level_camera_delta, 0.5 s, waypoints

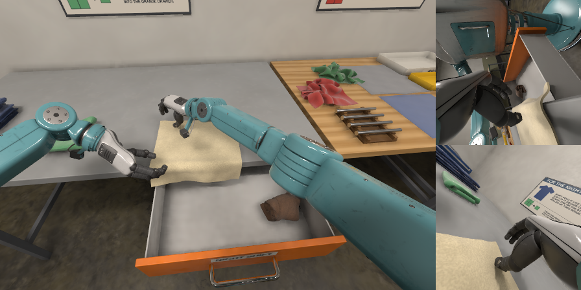R -172 410 534, -39 86 33, -66 -51 55, 45, tips 16 17 124, 21 77 125, 4 77 125. L -166 391 313, 62 64 45, -59 0 81, 46, tips 15 -16 124, 21 -77 126, 4 -77 125. Base. Head -6 46. Camera 1265, 0 72 70, 100 0 0

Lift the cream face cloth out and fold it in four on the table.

R507453487495508495499t500500500i500500500m500501500 L459456472482471500501t500500500i500500500m500499500 B500500500 E500500
